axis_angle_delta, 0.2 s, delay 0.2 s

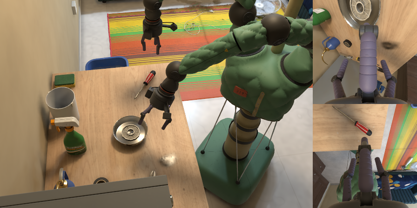R 322 -455 207, 0 0 -100, -26 -97 0, 61. L 627 -237 156, 45 -14 -88, -85 25 -47, 102. Camera 1215 212 1203, -51 -36 -78, -60 80 1

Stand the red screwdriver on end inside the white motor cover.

right position: -1.7 -1.0 -11.4; rotation: 0.00 0.00 -1.00 5.6; gripper: 5.7
left position: -0.1 0.4 0.1; rotation: 0.48 0.83 0.28 0.5
